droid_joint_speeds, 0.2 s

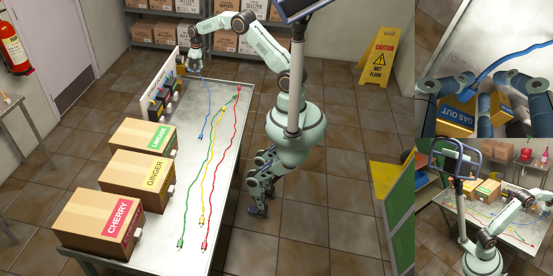R joints 16 42 70 9 60 -127, 591 -148 128, 5 9 -99, -29 95 7, 29, tips 0 -22 146, 20 11 145, -20 12 145. Torso joints 275. Base. Camera -135 1392 1154, 28 -67 -69, -93 -38 0

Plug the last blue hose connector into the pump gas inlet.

[0.01, -0.37, 0.34, 0.00, 0.05, -0.34, 0.83, 0.000, -0.040, 0.014, 0.042, 0.022, 0.017, -0.047, 0.027, 0.020, 0.000, 0.000, 0.000, 0.00]
